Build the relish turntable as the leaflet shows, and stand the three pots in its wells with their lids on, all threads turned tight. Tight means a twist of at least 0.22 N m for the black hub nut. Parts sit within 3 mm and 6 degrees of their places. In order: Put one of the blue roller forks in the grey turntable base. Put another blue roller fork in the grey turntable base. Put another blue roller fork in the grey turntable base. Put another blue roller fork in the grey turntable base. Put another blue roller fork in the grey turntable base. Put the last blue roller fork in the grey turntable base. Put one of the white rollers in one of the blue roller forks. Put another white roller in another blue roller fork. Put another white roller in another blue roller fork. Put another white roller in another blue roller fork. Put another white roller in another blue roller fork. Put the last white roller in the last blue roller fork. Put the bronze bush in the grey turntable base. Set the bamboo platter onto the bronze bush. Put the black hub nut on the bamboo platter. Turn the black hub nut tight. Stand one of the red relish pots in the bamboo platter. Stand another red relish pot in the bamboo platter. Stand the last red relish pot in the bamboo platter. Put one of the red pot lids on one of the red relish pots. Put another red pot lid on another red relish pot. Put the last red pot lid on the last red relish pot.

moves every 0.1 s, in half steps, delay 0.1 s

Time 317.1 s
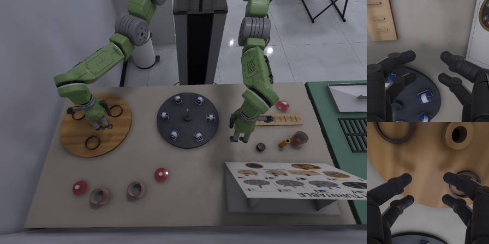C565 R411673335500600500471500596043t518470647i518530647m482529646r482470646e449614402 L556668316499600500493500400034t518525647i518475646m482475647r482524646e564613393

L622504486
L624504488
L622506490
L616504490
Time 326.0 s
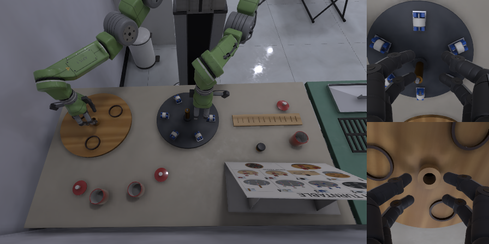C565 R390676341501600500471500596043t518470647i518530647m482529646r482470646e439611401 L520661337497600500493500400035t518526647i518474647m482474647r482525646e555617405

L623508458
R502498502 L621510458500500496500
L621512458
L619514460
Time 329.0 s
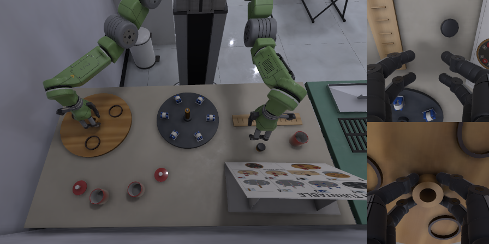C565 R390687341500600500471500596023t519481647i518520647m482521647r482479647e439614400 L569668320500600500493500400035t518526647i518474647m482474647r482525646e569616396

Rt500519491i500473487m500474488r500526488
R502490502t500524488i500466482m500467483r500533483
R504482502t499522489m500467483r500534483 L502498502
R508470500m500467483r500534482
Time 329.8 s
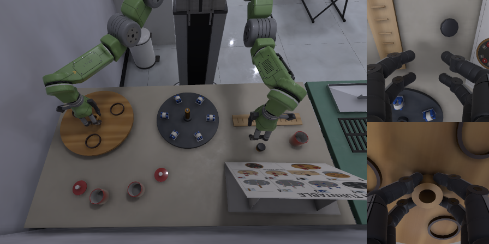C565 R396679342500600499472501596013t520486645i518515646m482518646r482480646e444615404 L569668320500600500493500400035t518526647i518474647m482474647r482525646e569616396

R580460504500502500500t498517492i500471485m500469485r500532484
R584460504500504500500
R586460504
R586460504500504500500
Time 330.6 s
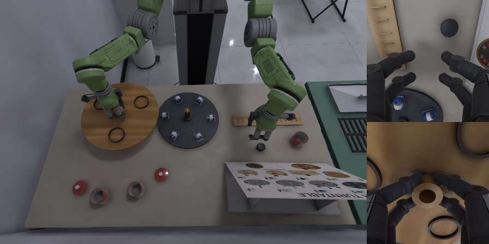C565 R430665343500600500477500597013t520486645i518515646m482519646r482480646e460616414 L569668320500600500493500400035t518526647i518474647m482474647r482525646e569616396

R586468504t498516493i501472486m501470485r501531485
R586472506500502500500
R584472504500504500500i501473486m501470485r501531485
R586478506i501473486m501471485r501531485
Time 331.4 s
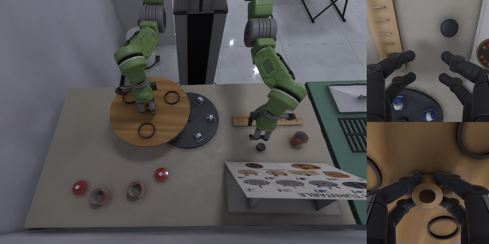C565 R465659344500600500481500598013t520486645i518515646m482519646r482480646e469616419 L569668320500600500493500400035t518526647i518474647m482474647r482525646e569616396

R584494506500504500500i502475488m502472487r502529486
R584496506500504500500i502475488m502472487r502529486
R582498506t498514494i502475488m502472487r502529486
R582498506500502498500i502475488m502472487r502529486
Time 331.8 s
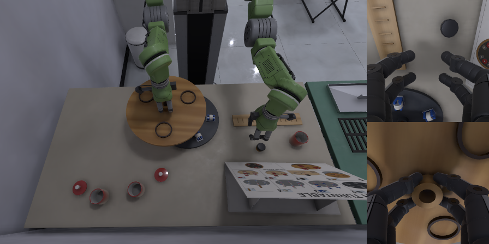C565 R482659345499600500483500599013t520486645i518515646m482519646r482480646e472617419 L569668320500600500493500400035t518526647i518474647m482474647r482525646e569616396

R582498506500504498500i502475488m502472487r502529486
R572498505i502476488m502472487r502529486
R560498505i502476488m502473487r502529486
R542498503i502476488m502473487r502529486
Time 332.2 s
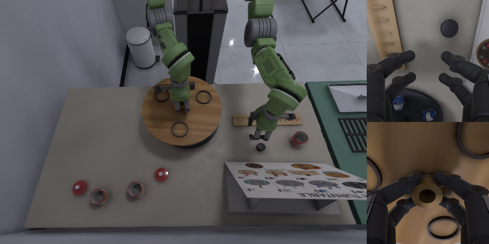C565 R497660346499600500485500599013t520486645i518515646m482519646r482480646e476618417 L569668320500600500493500400035t518526647i518474647m482474647r482525646e569616396

R526498503500502498500i502476488m502473487r502529486
R512496502i502476488m502473487r502529486
Ri502476488m502473487r502529486
R498494502498500500500i502476489m502473487r502529486
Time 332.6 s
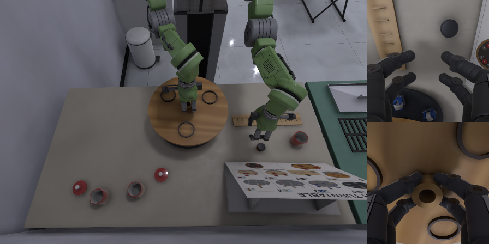C565 R501660346500600500486500599013t520486645i518515646m482519646r482480646e477618416 L569668320500600500493500400035t518526647i518474647m482474647r482525646e569616396

Ri502477489m502473487r502529486
Ri502477489m502473487r502529486
Rt498513494i502477489m502473487r502529486
Ri502477489m502473487r502529486
Ri502477489m502473487r502529486
R498496504i503476489m503473487r502529486
Ri503476489m503473487r503529486
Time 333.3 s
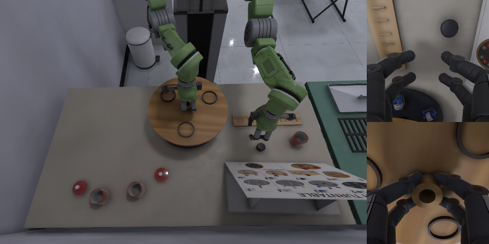C565 R501660345500600500486500599013t520486645i518515646m482519646r482480646e476618416 L569668320500600500493500400035t518526647i518474647m482474647r482525646e569616396

Ri503476489m503472487r503529486
Ri503476489m503473487r503529486
Ri503477489m503473487r503529486
R500498502i503477489m503473487r503529486
R498506502i503477489m503473487r503529486
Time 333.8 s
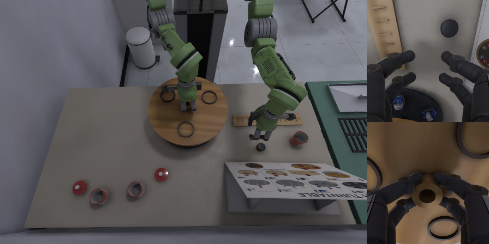C565 R500660346500600500486500599013t520486645i518515646m482519646r482480646e476618417 L569668320500600500493500400035t518526647i518474647m482474647r482525646e569616396

R498520504500498500500i503477489m503473487r503529486
R498532502i503477489m503473487r503529486
R498540502i503477489m503473487r503529486
R498538502i503477489m503473487r503529486
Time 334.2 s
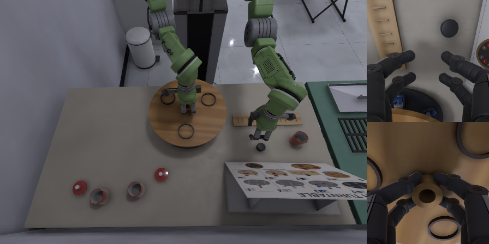C565 R500667346500600500485500599013t520486645i518515646m482519646r482480646e476621417 L569668320500600500493500400035t518526647i518474647m482474647r482525646e569616396

R500534504i503477489m503473487r503529486
R500538506t497514494i503477489m503473487r503530485
R500544506t499519491i500473486m500471487r500531485
R500546506t499520490i500471485m500469486r500533484
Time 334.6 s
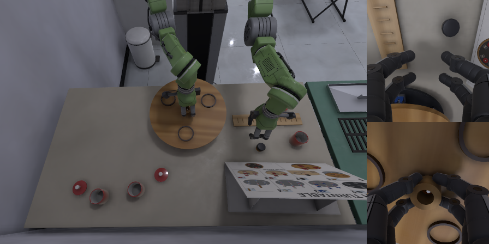C565 R500669345501600499485501599012t519486645i518514644m482519643r482480645e476622417 L569668321500600500493500400035t518526647i518474647m482474647r482525646e569616396

R500546506t499520490i500471485m500468487r500534484
hold
Rm500468487
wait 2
R500538506
R500528506
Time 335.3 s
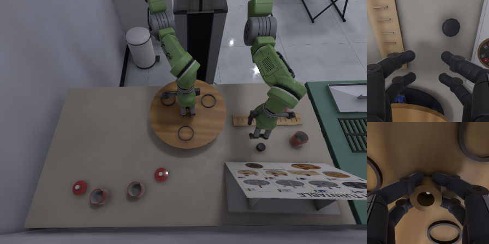C565 R500669345501600499485501599010t520487645i518513644m482519643r482479645e476622417 L569668321500600500493500400035t518526647i518474647m482474647r482525646e569616396

R500508504
R502486504
R502464504
R502446506
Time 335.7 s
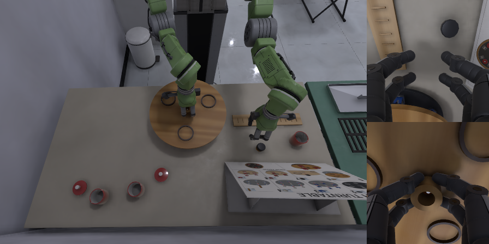C565 R500668345500600501485499599009t520488644i518513645m482519645r482479646e476621417 L570669319500600500493500400035t518526647i518474647m482474647r482525646e569616396

R500448506t498516491i500472484m500468484r500533484
R500464506t498515492i500474486m500470485r500531485
R500482504t498514493i500475487m500471486r500530486
R500490502i500476488r500530487
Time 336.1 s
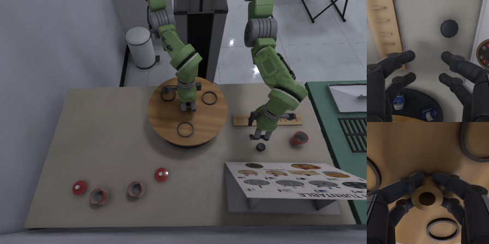C565 R500660346500600500485500599009t520489644i518513645m482519646r482479646e476618417 L569668320500600500493500400035t518526647i518474647m482474647r482525646e569616396

Rt498513494m500472487r500529487
Ri500477488
R498498502t498512494m500473488r500528488
R496508502498498496500i500478489
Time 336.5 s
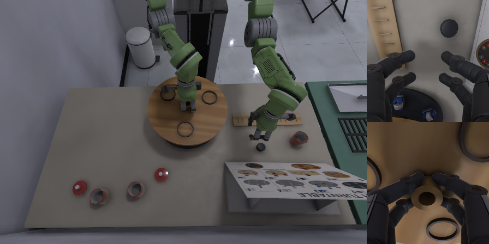C565 R500660346500600500485500599009t520488645i518513645m482519646r482479646e476618417 L569668319500600500493500400035t518526647i518474647m482474647r482525646e569616396

R496518502498494494500i500479489m500474488r500527488
R498532502t498512494
R500540502498498498500
R500542502
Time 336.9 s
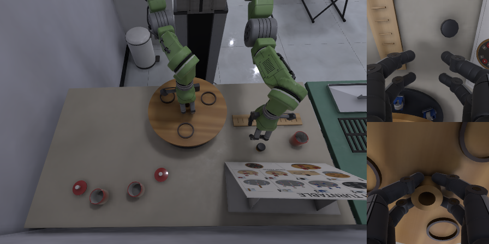C565 R500666346502600500482501598009t520488645i518513645m482519646r482479646e475622418 L569668320500600500493500400035t518526647i518474647m482474647r482525646e569616396

R500538502
R498536506
R498544506t499515493i500476489m500473489r500530487
R498550504t499517491i500474486m500470487r500534484
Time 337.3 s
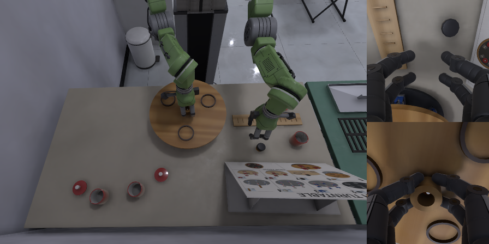C565 R500669345504600497482503598009t520487645i518513644m482518643r482479646e475623418 L569668321500600500493500400035t518526647i518474647m482474647r482525646e569616396

R498552504t498518491i500473486m500469487
R498554504t498518490i500472486r500535483
hold
R500500492500500500500m500468487
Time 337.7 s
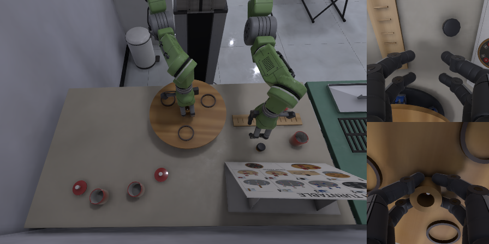C565 R500670345504600497482503598009t520489644i518513643m482519643r482479645e475623418 L569668321500600500493500400035t518526647i518474647m482474647r482525646e569616396

hold
R502502492 L500502494
hold
hold
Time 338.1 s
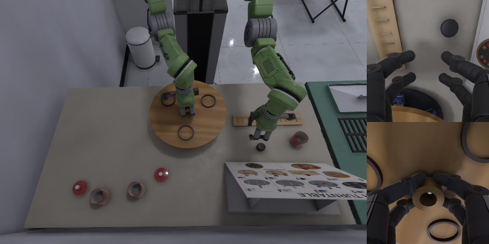C565 R500669345504600498482502598008t520490643i518515645m482520645r482481645e475623418 L569668320500600500493500400035t518526647i518474647m482474647r482525646e569616396

R500502498498500500500
R500502500
hold
R500496500t498515493i500471485r500532485
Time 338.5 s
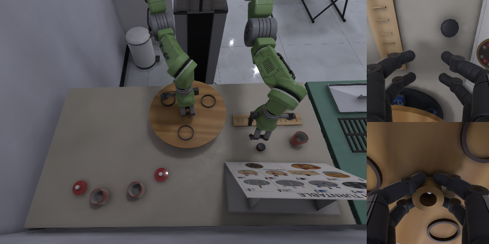C565 R500669345504600498482502598008t520490643i518514645m482520645r482481645e475623418 L569668320500600500493500400035t518526647i518474647m482474647r482525646e569616396

R500488500 L500500502
R500470500
R500450500t498514492i500474486m500469486r500531485
R500436500t498512493i500476488m500471487r500529486
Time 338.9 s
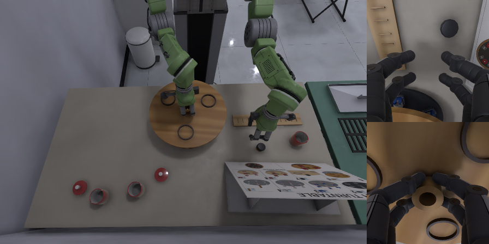C565 R500665345504600498482503598008t520490644i518514645m482520646r482480646e475622418 L569669319500600500493500400035t518526647i518474647m482474647r482525646e569616396

R500436500t498511494i500478489m500473489r500527488
R500448502i500479490m500474489
R500464504i500480490
R500478504t498511494m500475489r500526488
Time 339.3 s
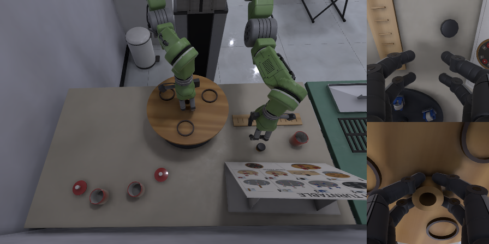C565 R500655345504600497482503598008t520489644i518514645m482520646r482480646e476617416 L569668320500600500493500400035t518526647i518474647m482474647r482525646e569616396

Ri500480491r500526489
hold
hold
R498512504502500500500
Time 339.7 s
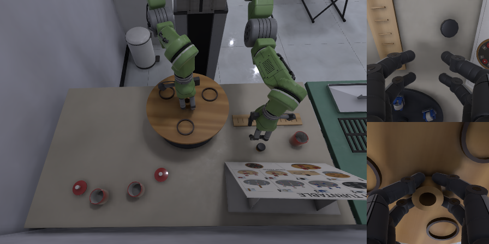C565 R500654345504600498482503598008t520489644i518513645m482520646r482480646e476617416 L569668320500600500493500400035t518526647i518474647m482474647r482525646e569616396

R496532506504500500500
R496550506
R498558504t499510495i500481491m500476490
R500560504
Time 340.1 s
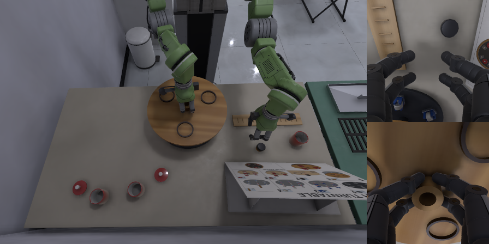C565 R499664345504600500482501598008t520489644i518513645m482520646r482480646e475621417 L569668320500600500493500400035t518526647i518474647m482474647r482525646e569616396

R500554502
R500556506i500479490m500475491
R500566506t498513494i500476489m500472490r500528488
R500572504t498516491i500473486m500469488r500533485
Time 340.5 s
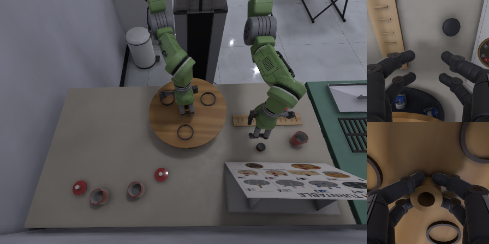C565 R499667345506600497482504598008t520489644i518513644m482519642r482479645e475623417 L569667321500600499493499400035t518526647i518474647m482474647r482525646e569616396

R502500490502500500500t498517491i500473486r500534485
hold
Rm500469487
Rt498515492r500533484
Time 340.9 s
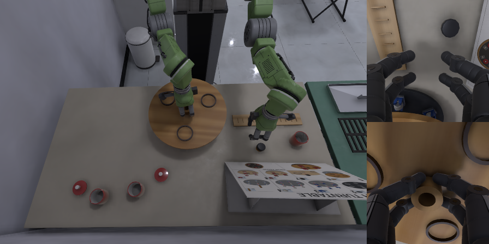C565 R499666343507600500482501598008t520490644i518514644m482520645r482480646e475622416 L569669319500600500493500400035t518526647i518474647m482474647r482525646e569616396

hold
R500504502
R500502502
R502496502t498514493i500474487m500469487r500532485
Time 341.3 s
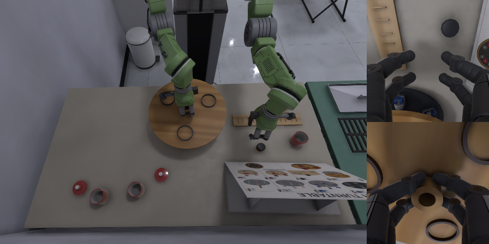C565 R499666344506600499482502598007t520490644i518514644m482520645r482480646e475622416 L569668320500600500493500400035t518526647i518474647m482474647r482525646e569616396

R502482502
R502462502
R500444502t498512494i500475488m500471487r500530486
R500436504i500477488m500472487r500529487
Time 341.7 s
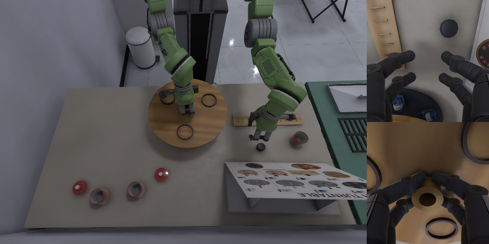C565 R499660343506600498482503598007t520490644i518513645m482520646r482479646e475620416 L569669319500600500493500400035t518526647i518474647m482474647r482525646e569616396

R500442504t498511494i500478489m500473488r500528487
R500456502t498510495i500479490m500474489r500527489
R500472502i500480490m500475489r500526489
hold
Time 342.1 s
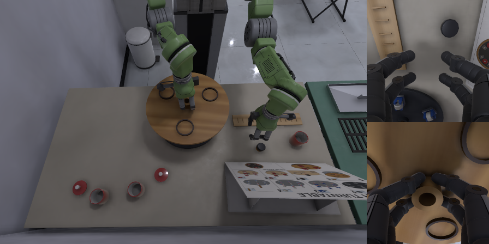C565 R499652344506600498482503598008t520489644i518513645m482520646r482479647e476616415 L569668320500600500493500400035t518526647i518474647m482474647r482525646e569616396

R500492502t498510495i500481491m500476490r500526489
hold
Rt498509495r500525489 L500498504
R500500506
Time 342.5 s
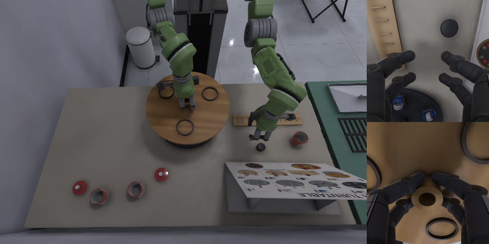C565 R499652344506600498482503598008t520489644i518513645m482520646r482479647e476615415 L569668320500600500493500400035t518526647i518474647m482474647r482525646e569616396

R502516510500498502500i500482491
R502536514500496502500t499510495i500481491r500526489
R502556510e498524518
R500566506i500480490m500475489r500527488
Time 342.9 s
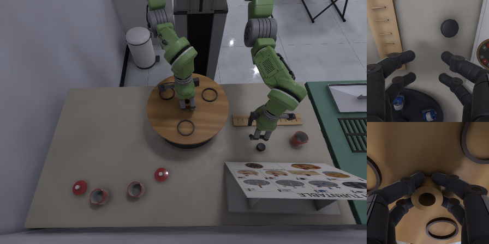C565 R500659345505600498480502598008t520489644i518513645m482520646r482479647e475619417 L569668320500600500493500400035t518526647i518474647m482474647r482525646e569616396

R500568504
R500560502
R498550502
R498536502
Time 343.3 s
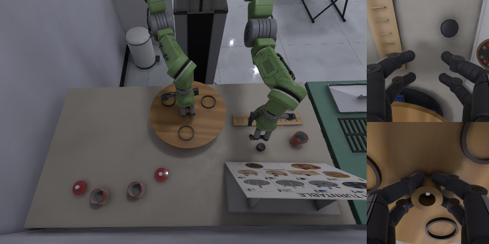C565 R500673345505600499480502598008t520489644i518513645m482519646r482479647e475624419 L569668320500600500493500400035t518526647i518474647m482474647r482525646e569616396

R500520504
R500508502
R500500502
hold
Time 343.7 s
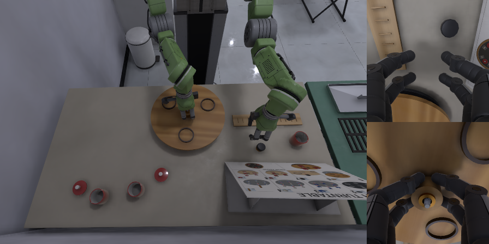C565 R500677345505600499481502598008t520489644i518513645m482519646r482479647e475625420 L569668320500600500493500400035t518526647i518474647m482474647r482525646e569616396

hold
hold
hold
R500500502i500482491m500476490r500525489
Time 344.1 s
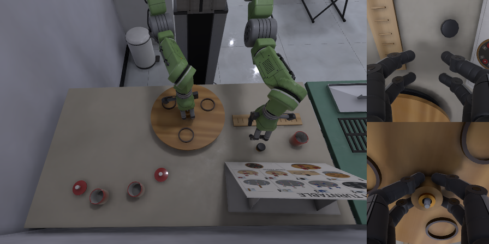C565 R500677346505600499481502598008t520489644i518513645m482519646r482479647e475625420 L569669320500600500493500400035t518526647i518474647m482474647r482525646e569616396

Rt499502499i500491496m500486495r500516494
Rt499489501i500507500m500501499r500501498
Rt499483502i500516502m500509501r500493500
Rt499483502i500518502m500510501r500492500
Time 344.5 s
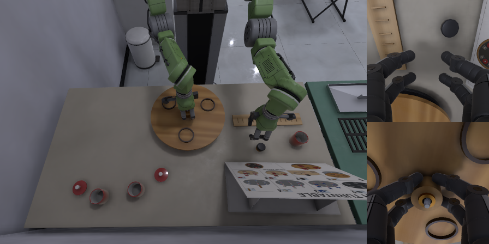C565 R500677345505600498480503598022t519480645i518518645m482522646r482477646e475625420 L569668320500600500493500400035t518526647i518474647m482474647r482525646e569616396

Rt499489501i500516502m500510501r500492501
Rt499497500i500513501m500504500r500497500
R498498504t499498500i500513501m500503500r500497500
R498478504t500494500i500518501m500507500r500493500 L502500498500494500500
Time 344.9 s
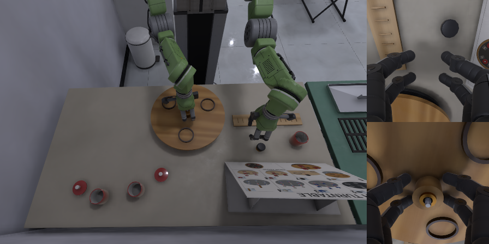C565 R500676345505600498480503598046t518470646i518532646m482530647r482470646e475625420 L569669320500600500493500400035t518526647i518474647m482474647r482525646e569616396

R498456504t500492500i500517500m500508500r500492500 L508502494500484500500
R490450502i500505500 L516504486500468500500
R476460506500500502500i500496500 L522506478500452500500
R452472509i500493500 L531510471500438500500
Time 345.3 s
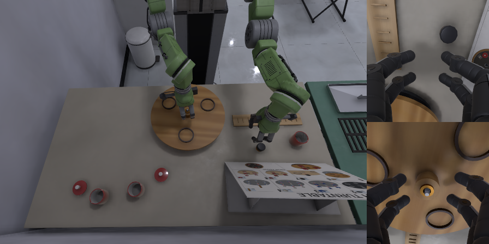C565 R497668346505600498480503598065t518462646i518543646m482538647r482463646e474623420 L572670317499600500514501401035t518526647i518474647m482474647r482525646e570616393

R426480513 L535516467498430500500
R402488516502500502500 L531520469498434500500
R388492518502500504500 L527522475498444498500
R382498518 L518528482500460498500
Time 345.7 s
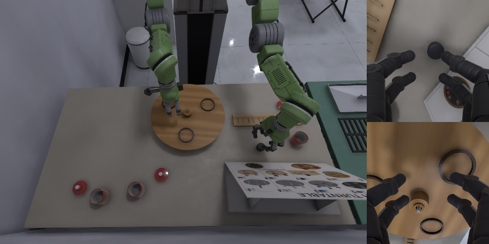C565 R479665348504600499480502598061t518462646i518539646m482538647r482462646e470621424 L579674310500600500556500417035t518526647i518474647m482474647r482525646e572615387

R382502518500500504500 L512532490500474500500
R382508520502500506500 L506522496
R382512520
R394516518 L500498502498500500500
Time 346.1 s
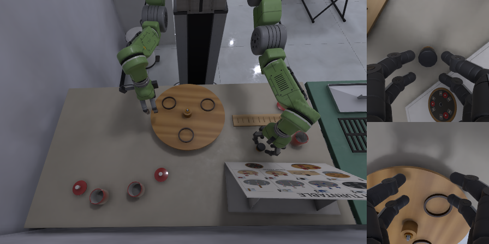C565 R455666352502600499480501598061t518462646i518539646m482538647r482462646e467620427 L581679308500600500566501425035t518526647i518474647m482474647r482525646e573615385

R410518514500500504500
R438518509
R462516507500500504500
R482510504
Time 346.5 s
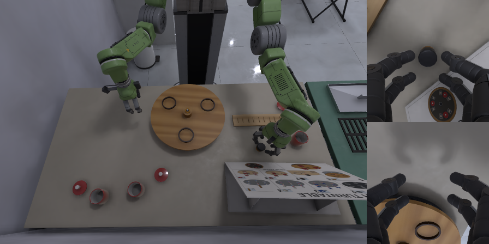C565 R440670354501600500480501598061t518462646i518539646m482538647r482462646e466621426 L580679308500600500566500425035t518526647i518474647m482474647r482525646e573615385

hold
hold
hold
hold
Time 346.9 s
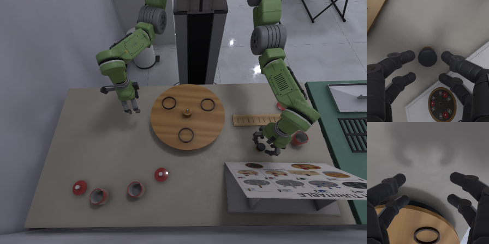C565 R440671354500600500480500598061t518462646i518539646m482538647r482462646e466621426 L581679308500600500566500425035t518526647i518474647m482474647r482525646e573615386

hold
L498498504
hold
L498498502
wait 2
L500500502500494500500
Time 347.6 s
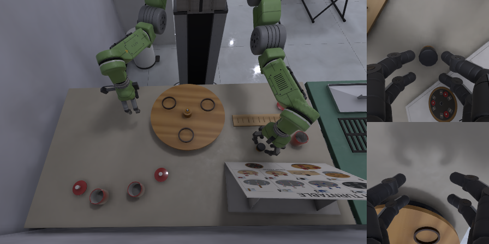C565 R440671354500600500480500598061t518462646i518539646m482538647r482462646e466621426 L580679308500600500566500425035t518526647i518474647m482474647r482525646e573615386

L500504502500486500500
L500508502500474500500
L502514502500466500500
L502520502500470500500
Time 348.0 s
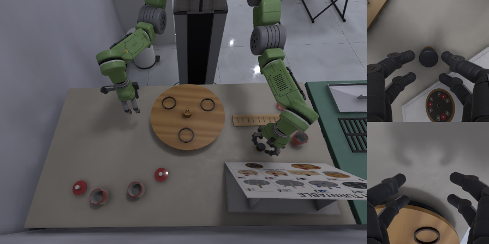C565 R440671354500600500480500598061t518462646i518539646m482538647r482462646e466621426 L580680308500600500575500434035t518526647i518474647m482474647r482525646e573615385

L500526502500478500500
L500524502
L500522502
L500518502
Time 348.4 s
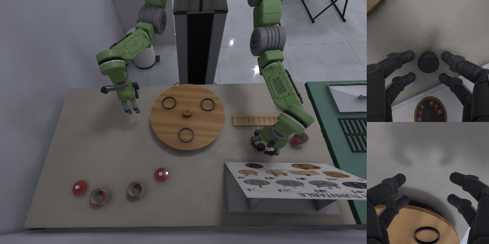C565 R440671354500600500480500598061t518462646i518539646m482538647r482462646e466621426 L580685308500600500583500444035t518526647i518474647m482474647r482525646e573616385

L500516502t500497500i500503500m500503500r500498500
L500510502t500492500i500508500m500508500r500493500
Lt500488500i500512500m500512500r500489500
L500500502t500489500i500512500m500512500r500489500
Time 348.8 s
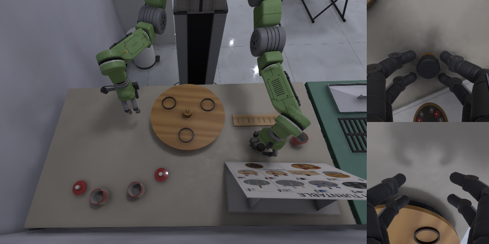C565 R440671354500600500480500598061t518462646i518539646m482538647r482462646e466621426 L580688308500600500583500444026t518520647i518479647m482479647r482522646e573616385

Lt500495500i500505500m500505500r500494500
Lr500500501
Lt500493497i500509496m500509496r500492497
L502498502t500487494i500518492m500518492r500483493
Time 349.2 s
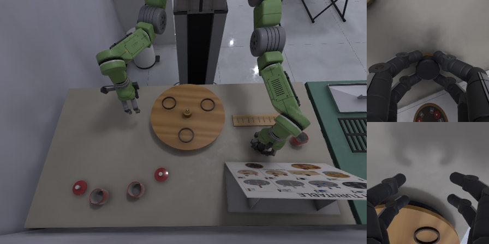C565 R440671354500600500480500598061t518462646i518539646m482538647r482462646e466621426 L580688308500600500583500444014t519515647i518484647m482484647r482516647e573616385

L502488502t500484492i500524489m500524489r500477489
L500474502500498500500i500522490m500522490r500479490
L490464508500492500500
L476458514500484500500i500520490
